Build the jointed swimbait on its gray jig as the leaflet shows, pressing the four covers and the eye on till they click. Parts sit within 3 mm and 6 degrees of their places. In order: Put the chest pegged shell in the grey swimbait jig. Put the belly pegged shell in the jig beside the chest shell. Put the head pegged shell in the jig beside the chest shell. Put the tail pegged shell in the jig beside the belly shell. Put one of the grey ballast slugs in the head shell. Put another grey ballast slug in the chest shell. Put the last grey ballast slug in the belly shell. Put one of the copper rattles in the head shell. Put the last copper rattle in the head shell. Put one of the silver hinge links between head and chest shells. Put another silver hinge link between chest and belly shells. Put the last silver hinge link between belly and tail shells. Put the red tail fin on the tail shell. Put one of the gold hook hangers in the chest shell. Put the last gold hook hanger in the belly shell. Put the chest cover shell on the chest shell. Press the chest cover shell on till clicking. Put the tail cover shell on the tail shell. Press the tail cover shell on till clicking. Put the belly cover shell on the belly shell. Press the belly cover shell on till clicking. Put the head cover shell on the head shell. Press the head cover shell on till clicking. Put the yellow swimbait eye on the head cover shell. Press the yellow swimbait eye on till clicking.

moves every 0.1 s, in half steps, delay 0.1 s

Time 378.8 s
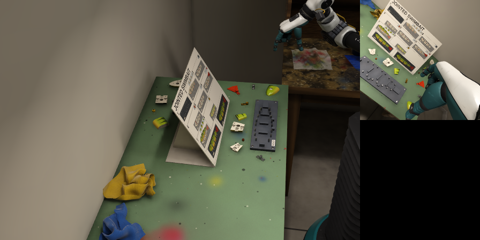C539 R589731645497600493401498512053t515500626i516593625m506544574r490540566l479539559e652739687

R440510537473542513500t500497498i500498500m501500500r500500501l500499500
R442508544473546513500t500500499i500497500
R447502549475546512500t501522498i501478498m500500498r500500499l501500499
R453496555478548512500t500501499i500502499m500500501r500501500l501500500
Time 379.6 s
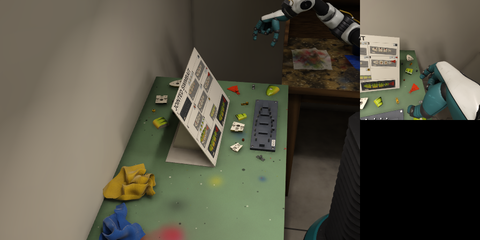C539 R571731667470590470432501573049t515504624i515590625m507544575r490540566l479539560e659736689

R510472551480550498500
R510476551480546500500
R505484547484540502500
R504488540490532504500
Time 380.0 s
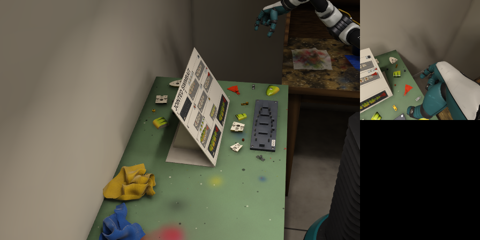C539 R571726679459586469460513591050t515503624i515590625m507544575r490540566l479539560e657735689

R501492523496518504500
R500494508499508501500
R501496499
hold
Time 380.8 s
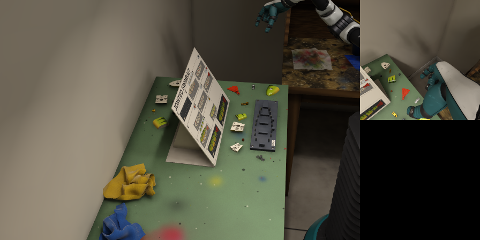C539 R571724682455584471467515593050t515503624i515590625m507544575r490540566l479539560e658733689

R501470496e504480498
R498488496
R497498497
hold
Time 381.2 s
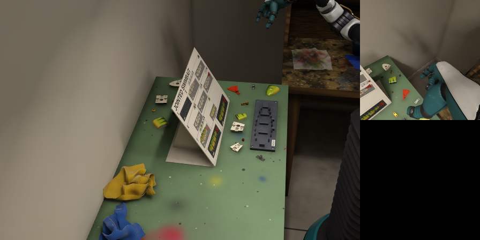C539 R571721682455585471467515593050t515503624i515590625m507544575r490540566l479539560e657731688

hold
hold
B500499501
B502495507
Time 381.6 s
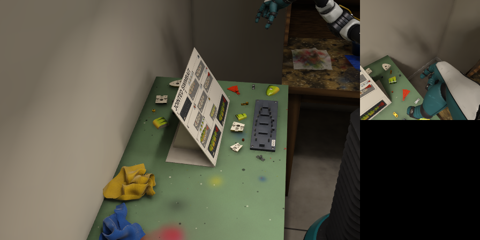C539 R571721682455585471467515593050t515503624i515590625m507544575r490540566l479539560e657731688

R501496499 B507488519
B512479533
B517470546
B522462557
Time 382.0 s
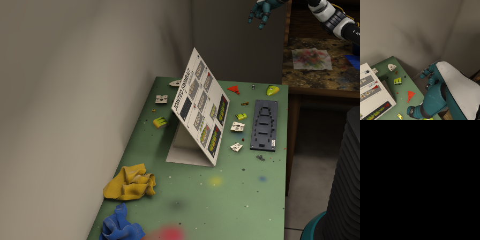C539 R557721679458584467459515590050t515503624i515590625m507544575r490540566l479539560e642731694

B525458565
B528454571
B529451576
B530451578
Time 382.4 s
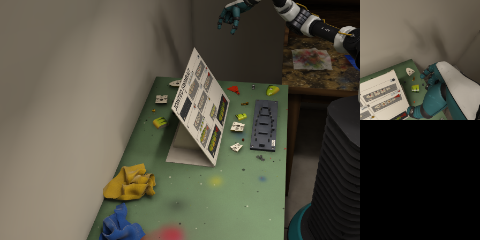C539 R524721669466584459442515580050t515503624i515590625m507544575r490540566l479539560e604731700

B529452576
B528455571
B525459564
B521465554
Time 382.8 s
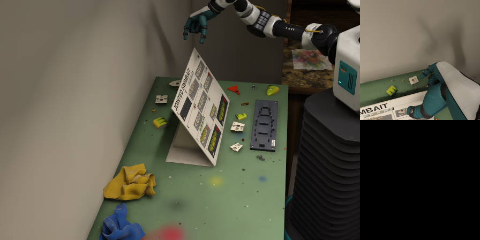C539 R493722652475585453426515566050t515503624i515590625m507544575r490540566l479539560e565731698

B516472543
B511480531
B505490517
hold
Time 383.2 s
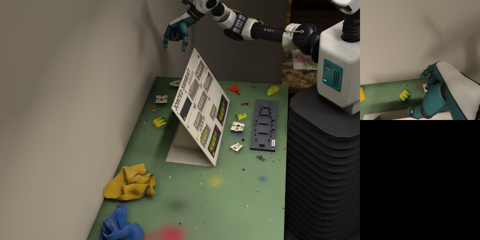C539 R480722641480585451420515558050t515503624i515590625m507544575r490540566l479539560e547731695

hold
hold
hold
hold
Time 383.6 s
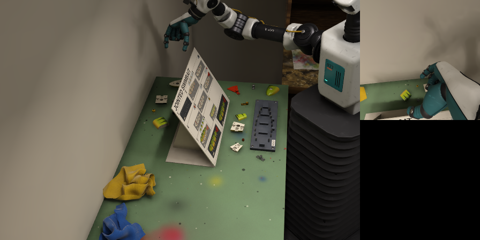C539 R481721641480585451420515558050t515503624i515590625m507544575r490540566l479539560e548731695

hold
hold
hold
R493506510496512496500
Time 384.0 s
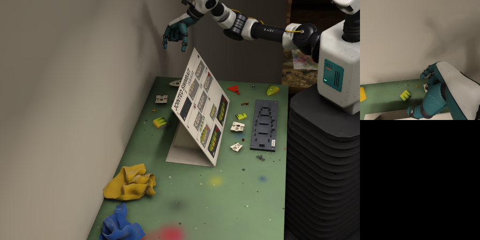C539 R481721641480585451420515558050t515503624i515590625m507544575r490540566l479539560e548731695

R481520523490526493500
R473534535484538488500
R471540542481544485500
R474544544480548484500
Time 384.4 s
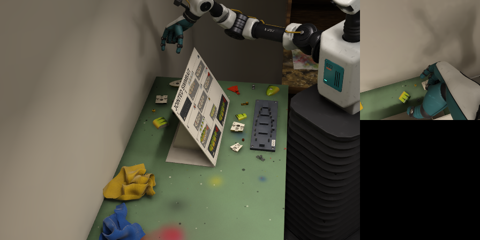C539 R475728648474581447438528574050t515503624i515590625m507544575r490540566l479539560e549731697

R478544543478550485500
R483544541478550485500
R485544541480550484500
R488544538480548484500
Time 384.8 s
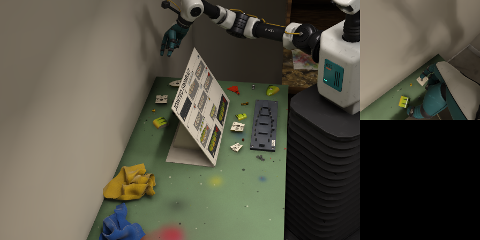C539 R470738657464576446472546584050t515503624i515590625m507544575r490540566l479539560e551732698

R492542537480546484500
R497540535481546485500
R498538534483546486500
R502540532481548485500
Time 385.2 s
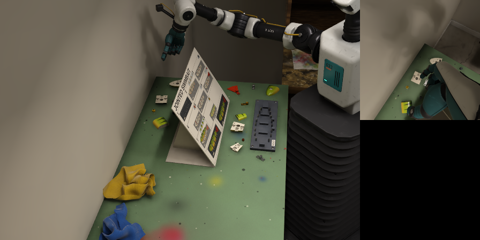C539 R468748665455573449506559580050t515503624i515590625m507544575r490540566l479539560e552732699

R504538531483548483500
R505538530484546485500
R505538527484546485500
R506536528484546485500
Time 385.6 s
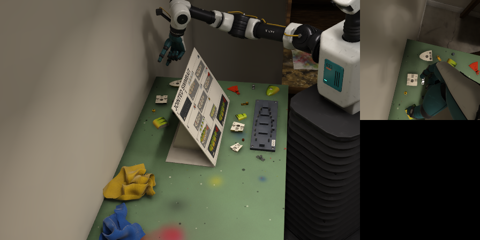C539 R468757672447573457539566564050t515503624i515590625m507544575r490540566l479539560e552734699

R509536525484546485500
R512536522484548485500
R512538520484550485500
R512538517483550483500
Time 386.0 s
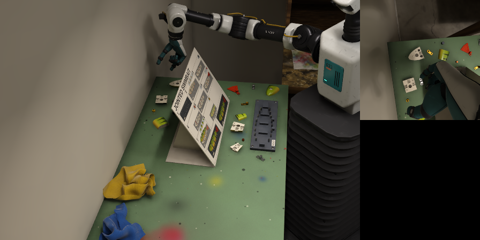C539 R469765677442575468564566538050t515503624i515590625m507544575r490540566l479539560e552735699

R513538512481552485500
R513536507481552485500
R510534501481552485500
R507534493478552485500
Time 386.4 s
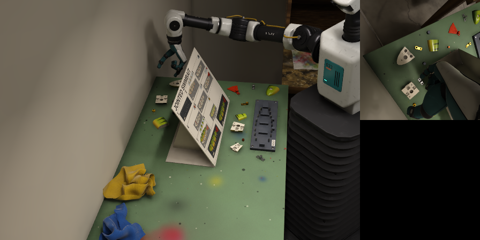C539 R470774680441578480579561502050t515503624i515590625m507544575r490540566l479539560e552738698

R504532487477552484500
R501528482477550486500
R499524475477550486500
R495520470476550488500
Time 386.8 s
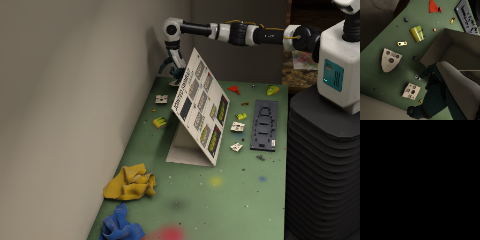C539 R470781676444582488578549461050t515503624i515590625m507544575r490540566l479539560e551743696

R491514469476550488500
R487510471476550488500
R485508472476550488500
R484506476476550488500
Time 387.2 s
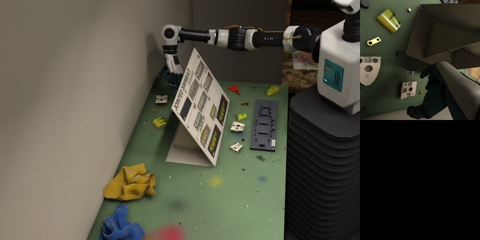C539 R467785670448585493562532428050t515503624i515590625m507544575r490540566l479539560e550746692

R483502481477550486500
R481500485478550485500
R483502486480548486500
R483506489480546486500
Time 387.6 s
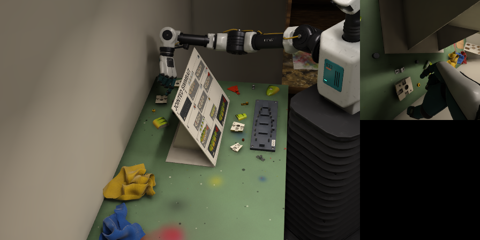C539 R463786667456590497534513407050t515503624i515590625m507544575r490540566l479539560e548748690

R484508493481542488500
R487512496486532489500
R494518497491522492500
R499512499
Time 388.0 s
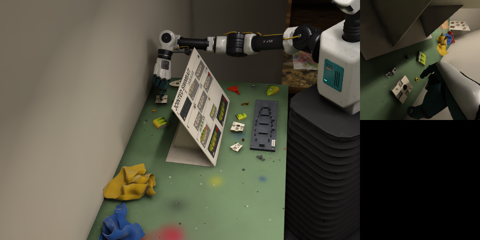C539 R460790666463593497510500401050t515503624i515590625m507544575r490540566l479539560e548750688

R503502500500504500500
hold
hold
hold
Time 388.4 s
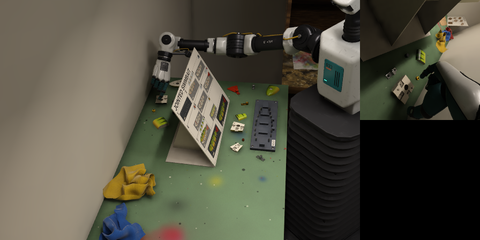C539 R459791666464593497509500400050t515503624i515590625m507544575r490540566l479539560e548750688

hold
hold
R507492498
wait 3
R504506498499500501500
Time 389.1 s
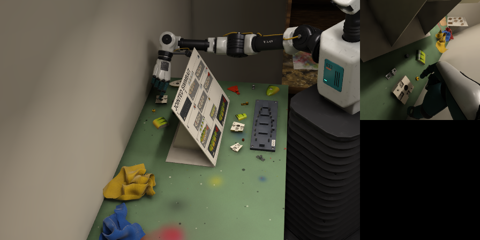C539 R460790666463593497509500400050t515503624i515590625m507544575r490540566l479539560e548750688

R504516498
R503526500
R501528499
R503528497
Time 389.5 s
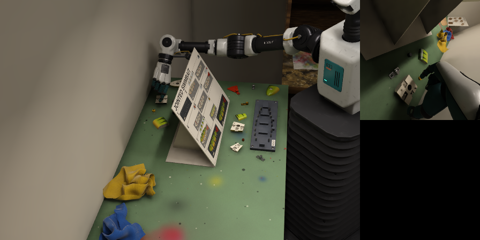C539 R460795666463593497509500400050t515503624i515590625m507544575r490540566l479539560e549752687

R504524498
R504516501
R506510500
R504502498
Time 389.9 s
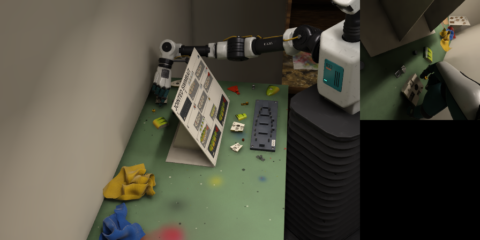C539 R460800666463593497509500400050t515503624i515590625m507544575r490540566l479539560e549754686

hold
hold
R504496498t500506500i500493500
hold
Rt500506500i500493500
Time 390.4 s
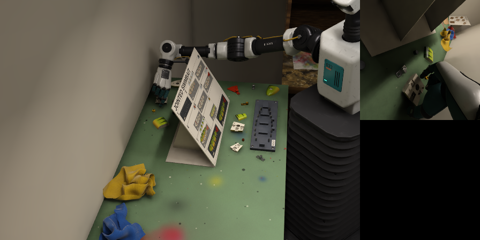C539 R460800666463593497509500400046t515505624i515587625m507544575r490540566l479539560e549754686

Rt500505500i500494500
Rt500505500i500494500
Rt500505500
Rt500501500i500499500
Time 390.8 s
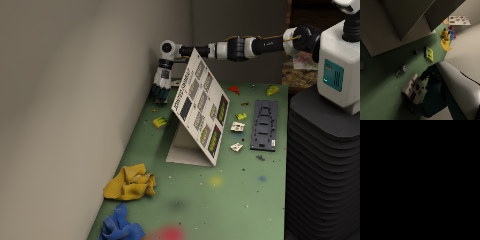C539 R460800666463593497509500400037t515510624i515580625m507544575r490540566l479539560e549754686

Rt500505500i500494500m500500498r500500499l500500499
Rt500510499i500489499m500500497r500500497l501500497
Rt501513499i501487499
Rm500500497r500500497
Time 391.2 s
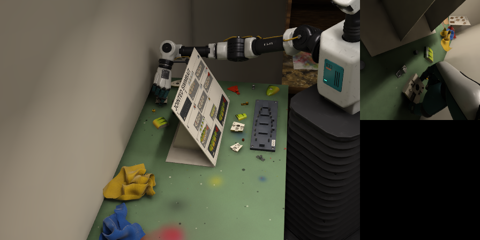C539 R460800666463593497509500400035t515511624i515579625m507544573r490540565l479539558e549754686

Rt501514499i502486499m500500497r500500497l501501497
Rm500500497
R504490498m500500497r500500497
R504482498m500500497r500500497l500500498
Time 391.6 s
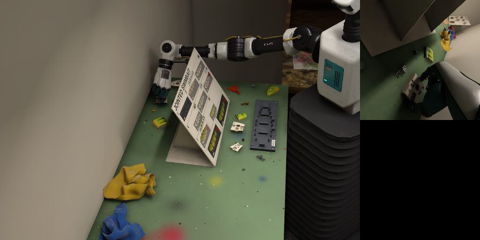C539 R460800666463593497509500400035t515512624i516578626m507544569r490540561l479540555e549754686

R504470501
R504460501t501515499i500487498m500500497r500501497l500500498
R504452498
R504454498m500500497l500501498
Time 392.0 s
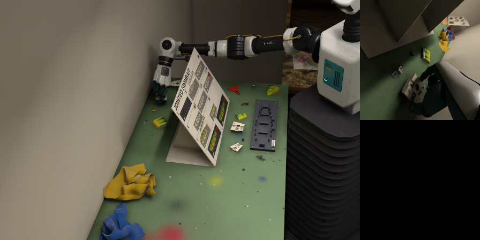C539 R460795666463593497509500400035t515512624i515578626m507544566r490540558l479540553e549752688

R504470498
Rm500501498r500501499
hold
hold
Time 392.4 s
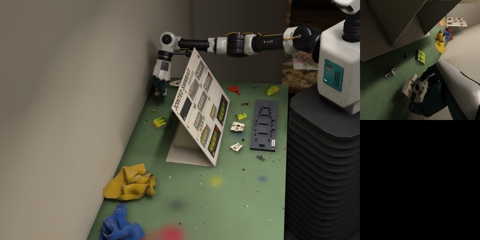C539 R460790666463593497509500400035t515512625i515579626m507545563r490542557l478541551e548750688

R511486505504488504500r499501499l500501500
R520476514512474508500
R527470521520464511500
R530470523524458512500
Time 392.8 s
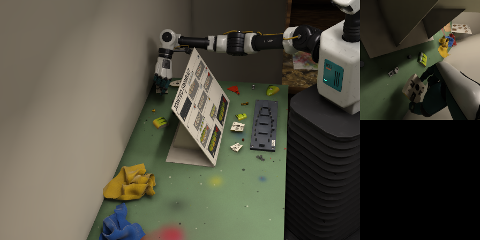C539 R462787669459591498524508403035t515512625i515579626m507545563r490542556l478542551e549748690

R530468526526452514500
R528470526526450514500
R522472526526452514500
R519474524524452515500
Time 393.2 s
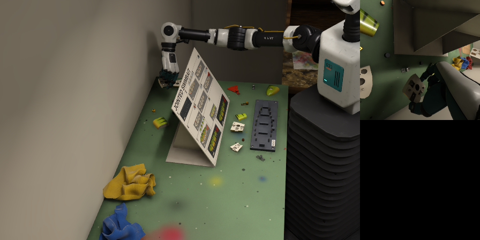C539 R467781674450587499554529421035t515512625i515579626m507545563r490542556l478542551e550744694

R516474524526452516500
R515476522527450515500
R510476518527450515500
R507474515526450514500
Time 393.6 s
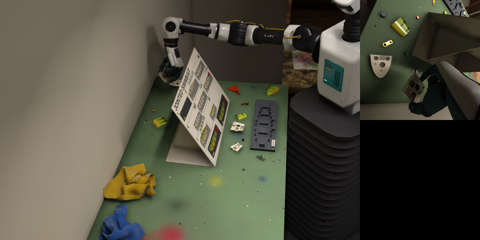C539 R468777679442581495572549452035t515512625i515579626m507545563r490542556l478542551e551740696

R505474513526450514500
R503474508524450515500t500514498i502486498r500501499
R500472506524450515500
R497468503524450515500
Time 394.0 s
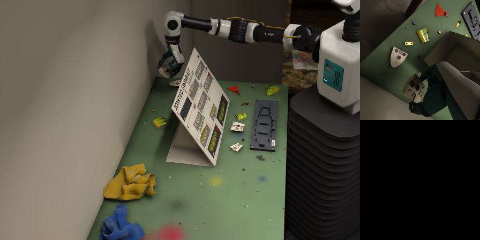C539 R468772681437576487577563490035t515512624i515578626m507545563r490543556l478542551e552738698

R497466497523450514500
R497466494523450514500
R496464490523450514500
R495460487524450515500
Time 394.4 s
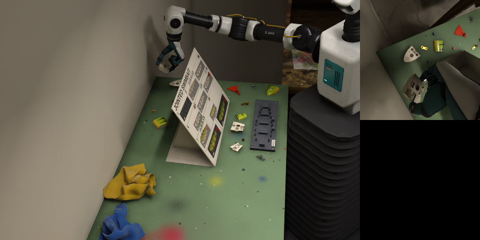C539 R467765679436573476567568528035t515512624i515578626m507545563r490543556l478542551e552736699

R495458485523450514500
R495458482523452514500
R497456477523452514500
R498452476523452514500
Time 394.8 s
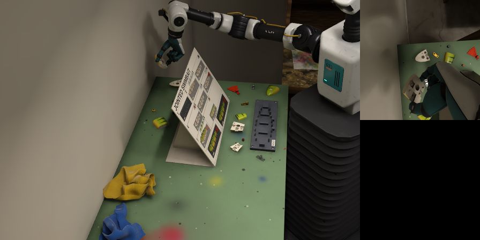C539 R465757675439572466544566561035t514512624i515578626m507545563r490543556l478542551e552734699

R499450472523454514500
R502448469523454516500
R505444466523452516500
R508440466526452516500
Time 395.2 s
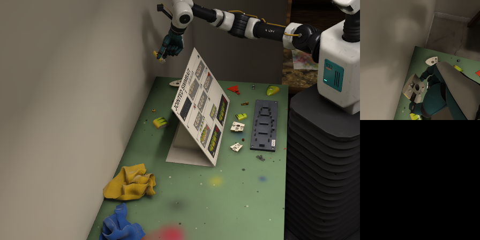C539 R465747669445572458513557581035t514512624i515578626m507545563r490543556l478542551e552732700

R509438462526454516500
R512436462527454518500
R516434460527454518500
R520430458529454519500
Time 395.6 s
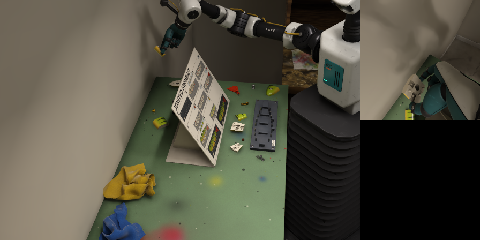C539 R468734661451575455478539589035t514512624i515578626m507545563r490543556l478542551e552730700

R524432457526458519500t502514499
R526438461526462519500
R525448468522470515500
R519460477516478512500
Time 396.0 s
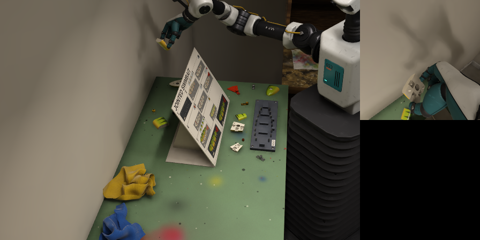C539 R473722654453577456450518585035t515512624i516578626m507545563r490543556l478542551e551728699

R511476486507488507500
hold
R501496499500500500500
hold
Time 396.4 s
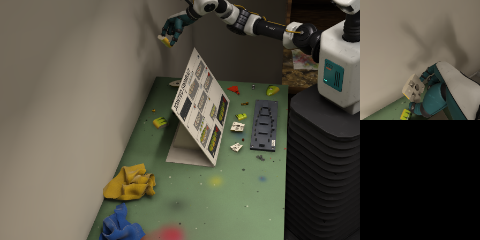C539 R474720652453577456445513582035t515512624i516578626m507545563r490543556l478542551e551728700

hold
B497505500
B492514500
B485524500
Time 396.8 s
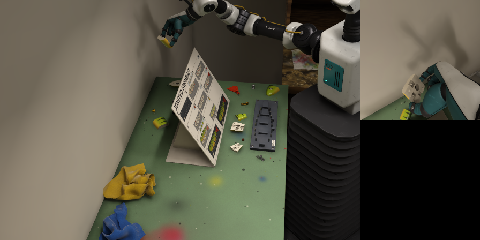C539 R475721652454577456445514582035t515512624i516578626m507545563r490543556l478542551e554728698

B480533500
R511488494 B475540500
B472546500
B470550500
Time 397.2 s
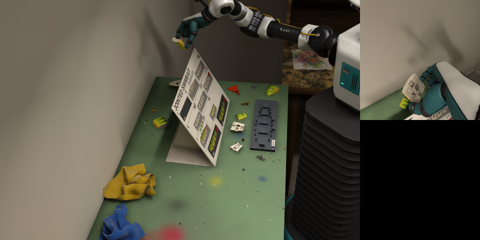C539 R494719643453577457445513582035t515512624i516578626m507545563r490543556l478542551e571728690

B468552499
B468552499
B470550500
B472546500
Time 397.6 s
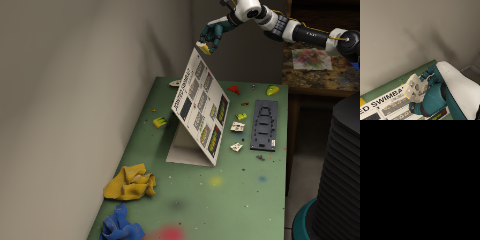C539 R517719632453577457445513582035t515512624i516578626m507545563r490543556l478542551e594728680

B475540500
B480533500
B485525500
B491515500
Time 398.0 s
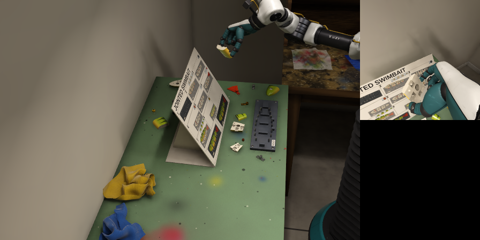C539 R533719625453577457445513583035t515512624i516578626m507545563r490543556l478542551e610728673

hold
hold
hold
hold
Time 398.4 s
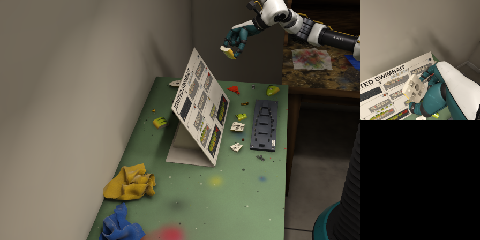C539 R533720625454577456445514583035t515512624i516578626m507545563r490543556l478542551e611728672

hold
hold
hold
hold
